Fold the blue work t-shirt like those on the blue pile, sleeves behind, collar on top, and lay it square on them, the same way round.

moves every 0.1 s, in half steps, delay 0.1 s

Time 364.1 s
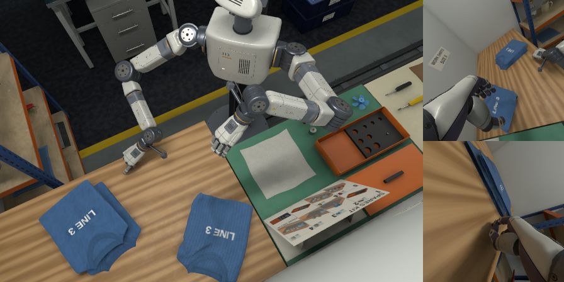C564 R388846392456589511441481422000t533578594i528604624m505540564r490538559l478537555e390783479 L502743370500600499580501560060t515491624i521416626m504416625r488416622l473413610e596731390

R541504532504500499500i502502499e498498504
R541502532504500499500i502502499
R541500532i501503499
R541500532i501502499
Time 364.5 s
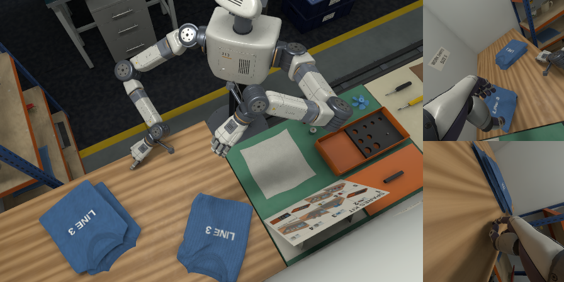C564 R395846398457589512441482422000t533578594i529609622m505540564r490538559l478537555e390782480 L502743370500600499580501560060t515491624i521416626m504416625r488416622l473413610e596731390

R540500530503500500500
R542500529
R542500529503500500500i499500500
R542500529i499499500
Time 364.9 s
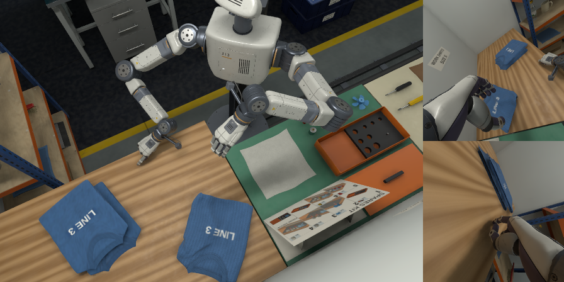C564 R403846404456589514441483421000t533578594i530611621m505540564r490538559l478537555e390784481 L502743370500600499580501560060t515491624i521416626m504416625r488416622l473413610e596731390

R543500528
R546500528503500500500
R548500527504500499500e508510487
R546500525
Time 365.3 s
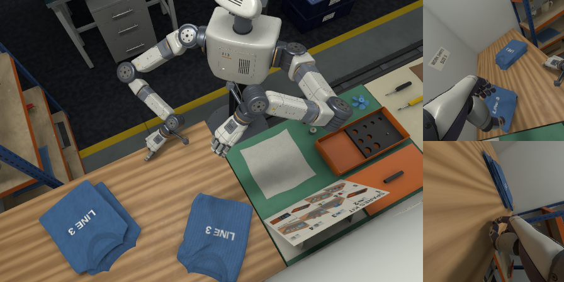C564 R412846410456589515441484421000t533578594i529610621m505540564r490538559l478537555e391787481 L502743370500600499580501560060t515491624i521416626m504416625r488416622l473413610e596731390

R547498523503500500500i500500501
R545500524503500500500
R540500520
R532500516502498499500
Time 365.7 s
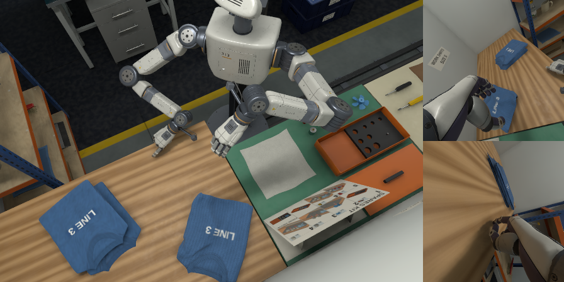C564 R421845415456589516441485421000t533578594i529610621m505540564r490538559l478537555e393789478 L502743370500600499580501560060t515491624i521416626m504416625r488416622l473413610e596731390

R528500511i500500499
R527502510500498500500
R527502510i500500499
R526500508500498500500i500500501
